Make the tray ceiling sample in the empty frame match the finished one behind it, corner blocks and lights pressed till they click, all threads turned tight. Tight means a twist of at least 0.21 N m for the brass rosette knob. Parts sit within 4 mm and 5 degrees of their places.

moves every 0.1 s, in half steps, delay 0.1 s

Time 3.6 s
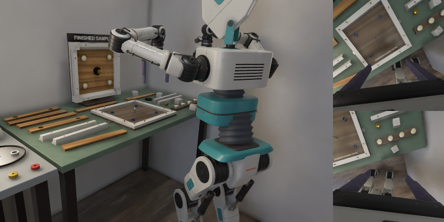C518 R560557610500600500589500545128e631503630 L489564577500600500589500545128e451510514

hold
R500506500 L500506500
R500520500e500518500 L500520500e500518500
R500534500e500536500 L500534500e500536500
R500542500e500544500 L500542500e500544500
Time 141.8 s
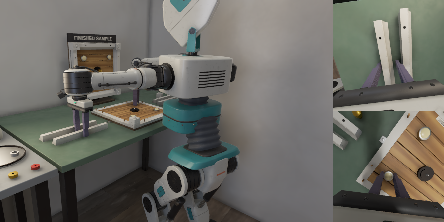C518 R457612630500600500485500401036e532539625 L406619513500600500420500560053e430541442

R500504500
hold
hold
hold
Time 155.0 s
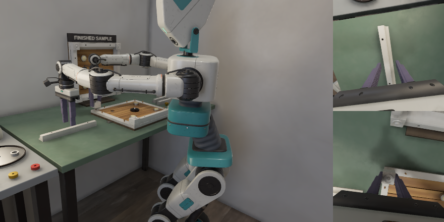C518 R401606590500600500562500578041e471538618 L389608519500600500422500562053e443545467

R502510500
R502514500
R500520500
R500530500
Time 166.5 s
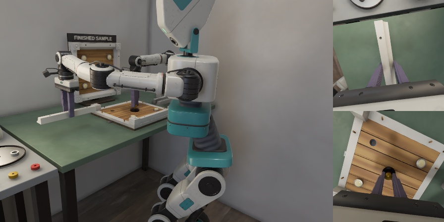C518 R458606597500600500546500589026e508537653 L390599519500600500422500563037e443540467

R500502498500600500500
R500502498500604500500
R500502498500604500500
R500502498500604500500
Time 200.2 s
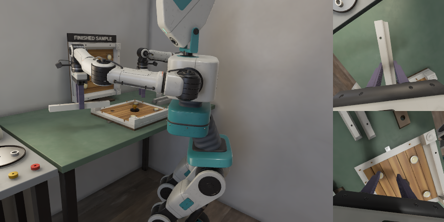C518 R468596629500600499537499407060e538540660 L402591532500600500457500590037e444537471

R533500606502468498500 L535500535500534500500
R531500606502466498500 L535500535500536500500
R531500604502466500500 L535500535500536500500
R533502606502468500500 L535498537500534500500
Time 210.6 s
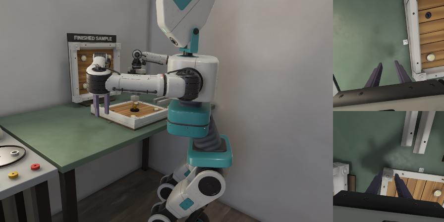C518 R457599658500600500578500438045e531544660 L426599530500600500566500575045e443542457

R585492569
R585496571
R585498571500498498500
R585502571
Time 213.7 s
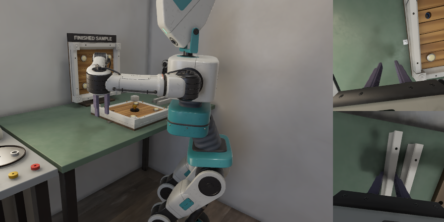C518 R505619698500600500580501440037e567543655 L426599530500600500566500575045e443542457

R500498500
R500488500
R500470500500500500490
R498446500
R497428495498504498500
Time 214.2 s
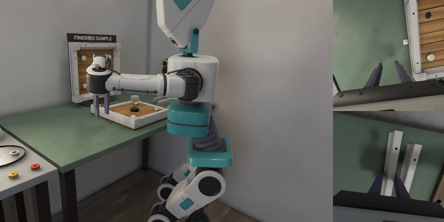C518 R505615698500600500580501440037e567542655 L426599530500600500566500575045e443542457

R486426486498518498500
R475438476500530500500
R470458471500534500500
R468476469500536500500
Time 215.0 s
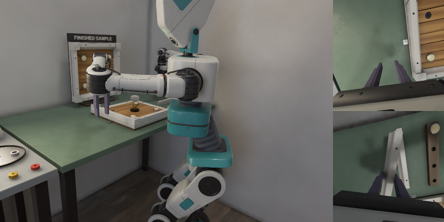C518 R493597686500600500544500410037e561542657 L426599530500600500566500575045e443542457

R468500469500534500500
R468498469500534502500
R468498469500536502500
R470500469500536500500
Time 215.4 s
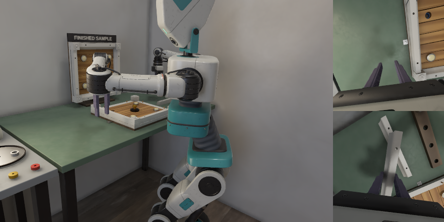C518 R487597680500600500521500402037e557542658 L426599530500600500566500575045e443542457

R470500469498536500500
R468500469498536500500
R468498471500536500500
R468498471500536500500
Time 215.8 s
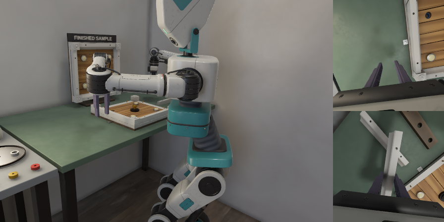C518 R480597674500600499494499400037e552543659 L426599530500600500566500575045e443542457

R470500469500536500500
R470500469500536500500
R468500469500536500500
R468500469500536500500
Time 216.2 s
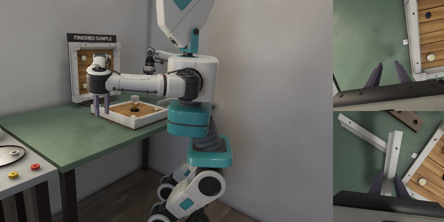C518 R474597667500600500466500406037e546543660 L426599530500600500566500575045e443542457

R470500469500536500500
R470498469500536502500
R470498471500536502500e471496502
R468498471500536500500
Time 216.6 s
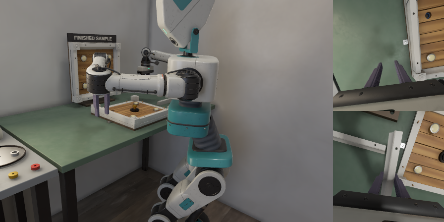C518 R466597660500600500439500421037e540544660 L426599530500600500566500575045e443542457

R468500469500536500500
R470500469500536500500
R470498469500536500500
R468498469500536500500
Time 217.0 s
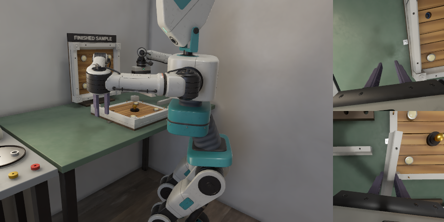C518 R460597654500600500422500438037e533544660 L426599530500600500566500575045e443542457

R468498469500536500500
R468500469500536502500
R470500471500536502500
R470500471498536500500
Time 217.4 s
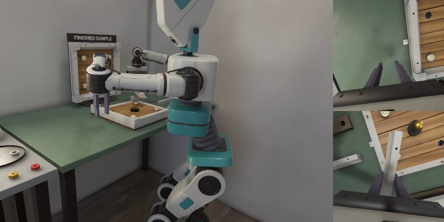C518 R453597647500600500408500462037e525545659 L426599530500600500566500575045e443542457

R468498469498536500500
R468498469500536500500
R470498469502536500500
R472500472500532500500
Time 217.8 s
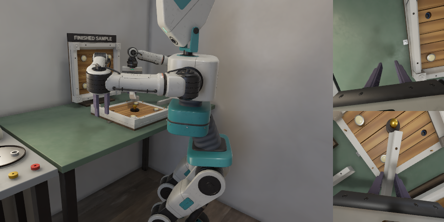C518 R446597641500600500401500489037e517546657 L426599530500600500566500575045e443542457

R482500483500520500500
R495500495
hold
hold
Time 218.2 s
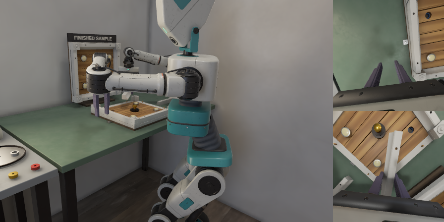C518 R443597637500600500400500501037e514546656 L426599530500600500566500575045e443542457

R486500486500516500500
R474500474500530500500
R468498469500536500500
R468498469500536500500
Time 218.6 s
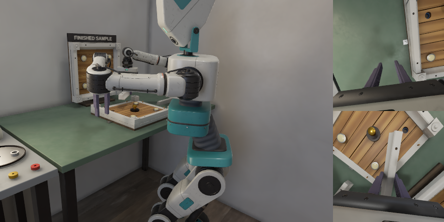C518 R439597633500600500402500520037e509546654 L426599530500600500566500575045e443542457

R470500469500536500500
R470502469500536500500
R468504471500536502500
R468506471500534502500
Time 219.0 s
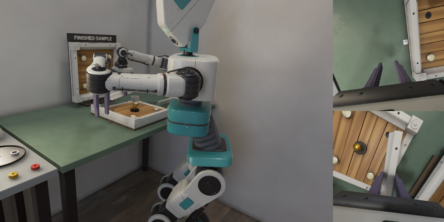C518 R433598627500600500410500543037e501547650 L426599530500600500566500575045e443542457

R474510474500530500500
R479514479500526500500
R488516486500516500500
R495516493
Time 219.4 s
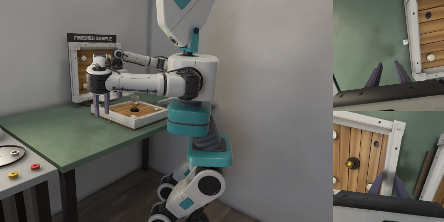C518 R427600622500600500421500561037e496548646 L426599530500600500566500575045e443542457

hold
R500502502
hold
hold
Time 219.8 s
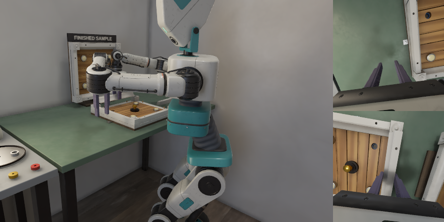C518 R427602622500600500421500562037e496549646 L426599530500600500566500575045e443542457

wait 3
R500508500
R500518500
R500528502
R502532500
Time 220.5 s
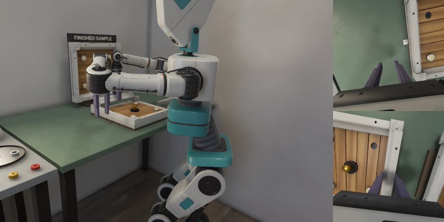C518 R427604622500600500421500562037e497550647 L426599530500600500566500575045e443542457

R502532500
R502528502
R502532502
R502536502
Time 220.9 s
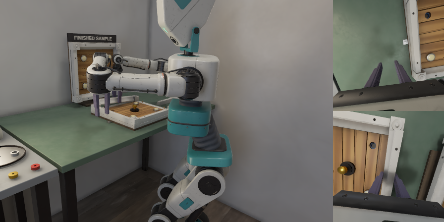C518 R427607622498600499422499562037e497551647 L427599529500600501566500575045e443542457

R502538502
R502538502501500496500
hold
hold
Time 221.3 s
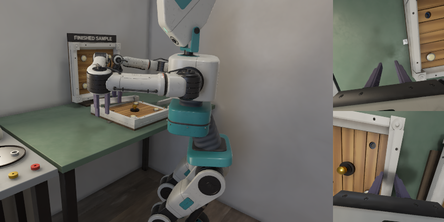C518 R427608622499600499422500562037e497551647 L427599529500600501566500575045e443542457

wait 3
R502526502
R502516502
R502506502
R502496502
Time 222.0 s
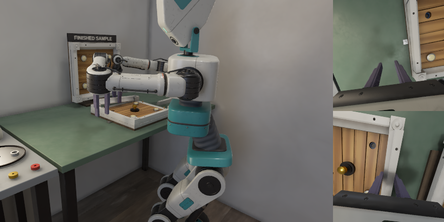C518 R427608622500600499422500562037e497551647 L426599530500600500566500575045e443542457

R502486502
R500476500
R500474500
R500476500
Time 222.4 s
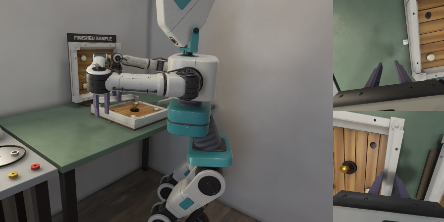C518 R427604622500600500422500562037e497550647 L426599530500600500566500575045e443542457

R500486500
hold
hold
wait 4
R500500500505500497500
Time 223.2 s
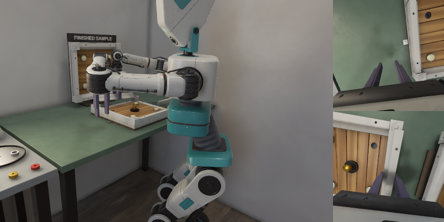C518 R427602622500600500422500562037e496549646 L426599530500600500566500575045e443542457

R500500500507500495500
R500500498507500493500
R500502498507500493500
R500508500
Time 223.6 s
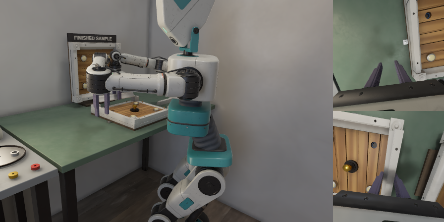C518 R427602622505600505422501562037e493549644 L426599530500600500566500575045e443542457

R500516500
R500526500
R500532500
R500530500
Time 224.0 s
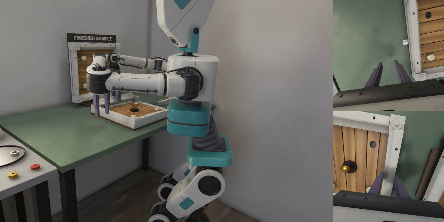C518 R427607622506600505422501562037e493551644 L426599530500600500566500575045e443542457

R500526500
R500520500
R500514500
R500508500
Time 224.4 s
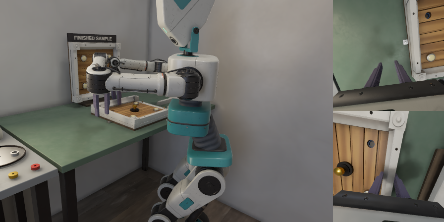C518 R427612622505600505422501562037e493552644 L426599530500600500566500575045e443542457

hold
hold
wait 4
R500500500500500500510
R500500500500500500508
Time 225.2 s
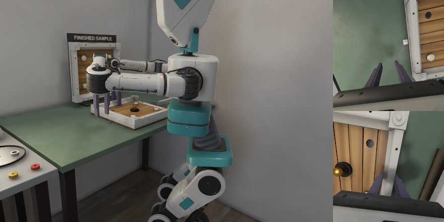C518 R427613622505600505422501562037e493553644 L426599530500600500566500575045e443542457

hold
hold
R500492500
R500480500
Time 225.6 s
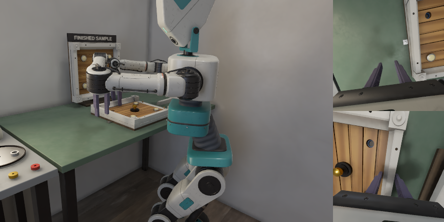C518 R427612622505600505422501562045e493552644 L426599530500600500566500575045e443542457

R506460503500500500508
R513442508
R535442523
R564462546
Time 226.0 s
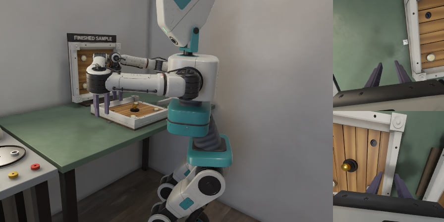C518 R431601624505600505422501562045e496548646 L426599530500600500566500575045e443542457

R584482561498500502500
R590492564
R590496564498500500500
R590498564498500500500
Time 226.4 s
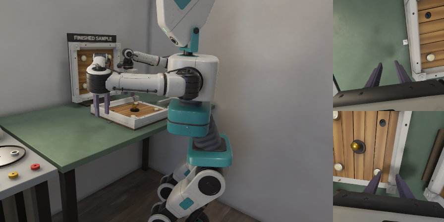C518 R449599638504600505422500562053e517547657 L426599530500600500566500575045e443542457

R592500564498500500500
R592500564498500500500
R590500564498500500500
R590500564498500502500
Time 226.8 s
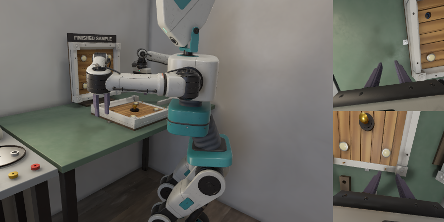C518 R469598652503600503422500562053e541544660 L426599530500600500566500575045e443542457

R590500564
R589500566498500500500
R590504564498500500500e584486480
R590506564498500502500e583490474
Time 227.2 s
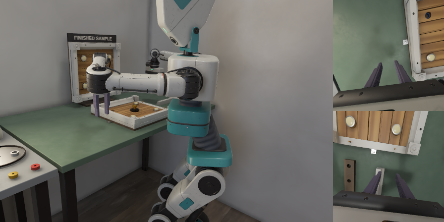C518 R489599666501600502421500562053e562539657 L426599530500600500566500575045e443542457

R588510563e577490471
R588516563e565490471
R579526556500502500500
R564536546498502500500
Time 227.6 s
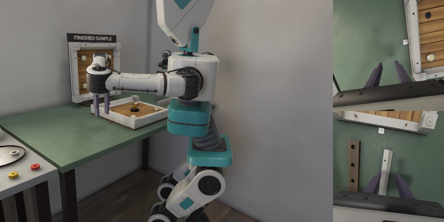C518 R508603679500600500422500562053e577537651 L426599530500600500566500575045e443542457

R542536530500500500500
R520526515
R506514503
R500506500500500500500
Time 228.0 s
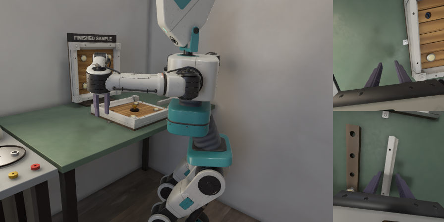C518 R514608684500600500422500562053e580536649 L426599530500600500566500575045e443542457

R500502500
hold
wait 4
R500522500
R500544502
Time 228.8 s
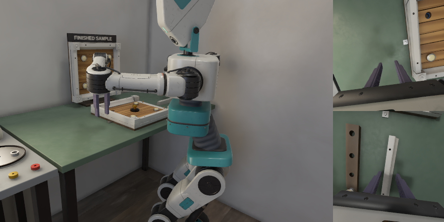C518 R514609684500600500422500562053e580536649 L426599530500600500566500575045e443542457

R500546502
R500536500
R500522500
R498510500
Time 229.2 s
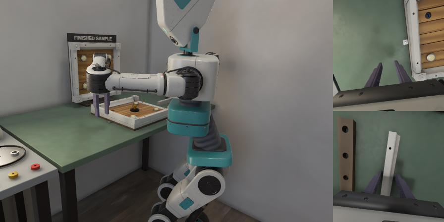C518 R514618684500600500422500562053e579536650 L426599530500600500566500575045e443542457

hold
R500502500
R500500500500500500476
hold
hold
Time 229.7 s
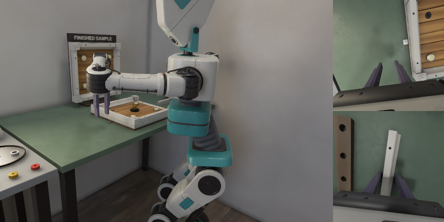C518 R514619684500600500422500562053e579536650 L426599530500600500566500575045e443542457

hold
hold
hold
R500498500
R500488500
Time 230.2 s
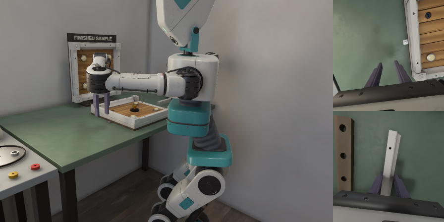C518 R514619684500600500422500562037e579536650 L426599530500600500566500575045e443542457

R500472500e507508497
R500448498
R497430495500496500500
R491428480500484500500
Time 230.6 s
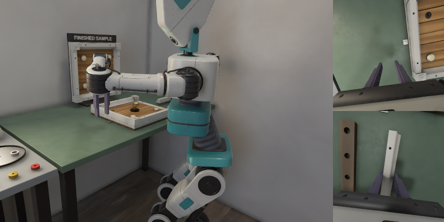C518 R513611684500600500421500562037e580537649 L426599530500600500566500575045e443542457

R483438467500472500500
R478458460500468500500
R476476456500466500500
R476486456500466500500
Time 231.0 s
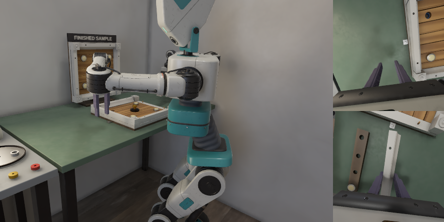C518 R509599676500600500410499544037e580536649 L426599530500600500566500575045e443542457

R476490458498466500500
R476496458498464500500e487508508
R476498456500464500500e487510508
R478498456500466500500
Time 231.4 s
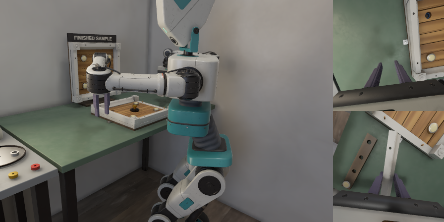C518 R504597667500600500402500519037e577537651 L426599530500600500566500575045e443542457

R478500456500466500500
R476500456498466500500
R476500458498466500500
R476500458500466500500
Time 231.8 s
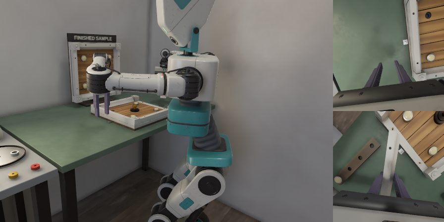C518 R499597657500600500400500492037e573538653 L426599530500600500566500575045e443542457

R478500456500464502500
R478498456498464502500
R476498456498466500500
R476500458500466500500
